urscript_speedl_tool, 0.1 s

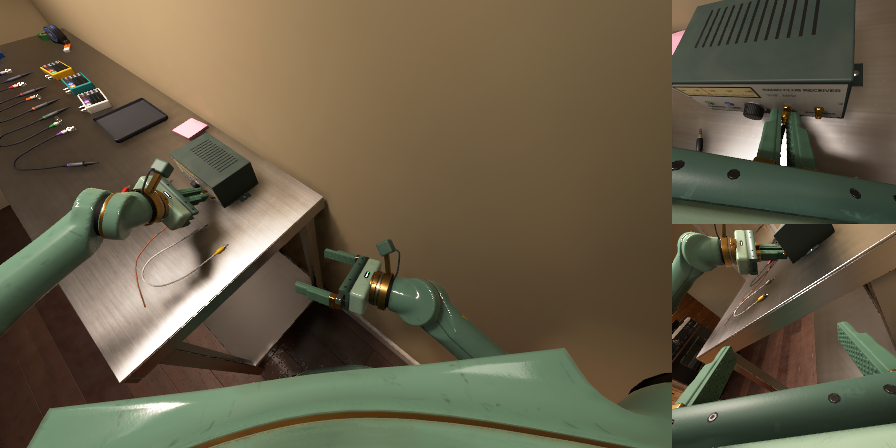R -39 471 198, -91 19 37, 42 43 80, 110. L -331 455 384, 19 64 74, 70 44 -56, 8. Head -6 57. Camera 1344, 0 84 55, 100 0 0

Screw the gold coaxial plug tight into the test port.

speedl(in_tool([0.000, 0.000, -0.001, 0.00, 0.00, 0.00]), a=5) # right
rq_move(0) # right
speedl(in_tool([0.000, 0.002, 0.000, 0.08, 0.03, 0.06]), a=5) # left
rq_move(202) # left
set_head([0.00, 0.00])
